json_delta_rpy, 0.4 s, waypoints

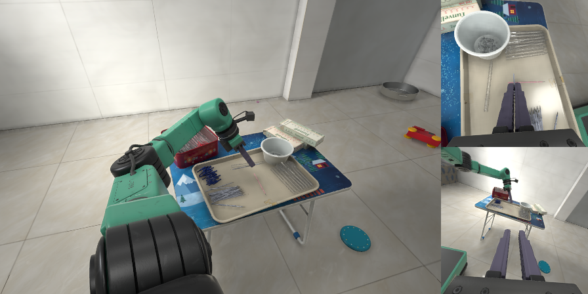R 440 -30 691, 2 96 -28, 98 3 19, 16. L 421 558 541, 48 -21 -85, -13 -98 17, 2. Camera 88 80 1048, 33 72 -61, 91 -42 0

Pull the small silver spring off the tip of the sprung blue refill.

{"right": {"position": {"x": 6.4, "y": 25.3, "z": -6.4}, "rotation": {"roll": -9.0, "pitch": 7.7, "yaw": -8.6}}, "left": {"position": {"x": 27.6, "y": -91.2, "z": 26.9}, "rotation": {"roll": -15.0, "pitch": 2.0, "yaw": 18.5}, "grip": 0.00}}
